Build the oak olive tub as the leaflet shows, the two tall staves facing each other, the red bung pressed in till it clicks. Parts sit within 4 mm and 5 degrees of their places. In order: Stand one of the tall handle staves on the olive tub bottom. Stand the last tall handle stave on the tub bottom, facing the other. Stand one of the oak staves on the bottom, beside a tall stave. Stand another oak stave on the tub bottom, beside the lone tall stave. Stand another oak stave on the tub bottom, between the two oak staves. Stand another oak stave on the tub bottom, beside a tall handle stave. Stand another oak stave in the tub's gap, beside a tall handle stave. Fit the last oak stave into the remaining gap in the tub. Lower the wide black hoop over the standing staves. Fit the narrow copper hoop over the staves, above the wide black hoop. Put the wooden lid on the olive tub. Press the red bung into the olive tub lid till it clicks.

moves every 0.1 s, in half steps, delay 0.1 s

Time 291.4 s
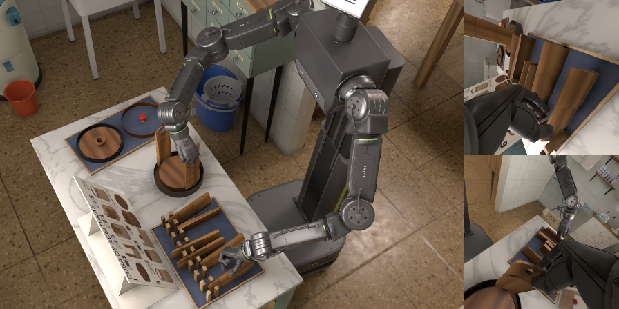C555 R479851495499599514558511419000t512525605i518535603m504535602r492534550l483533545e495791572 L513887410472581448557470423021t513478605i520444605m505444605r492466555l482468550e603814428

R501506502 L501512504492496496500
R501508502 L503510501
R502510503 L504510499
R502510503 L506510498
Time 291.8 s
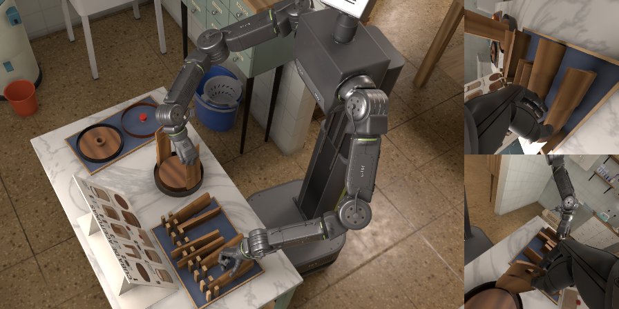C555 R479852494501599514557511419000t512525605i518535603m504535602r492534550l483533545e496791570 L513889410475580445557466425021t513478605i520444605m505444605r492466555l482468550e602815429

R502510503 L506510498
R502510503 L504510499
R502510503 L504510499
R501510502 L504510499
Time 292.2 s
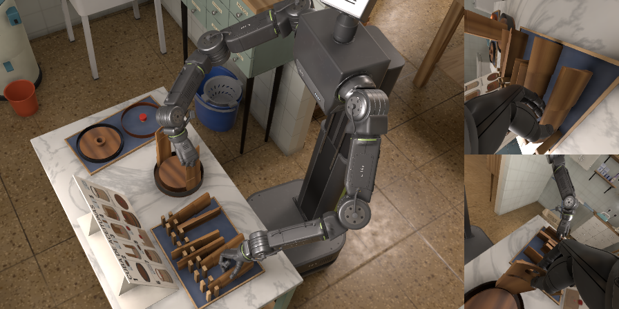C555 R479855495501599514557511419000t512525605i518535603m504535602r492534550l483533545e496792570 L513891410475580445557466425021t513478605i520444605m505444605r492466555l482468550e601815429

R503510501 L505510497
R503510501 L506510498
R502510503 L504510499
R502510503 L503506501
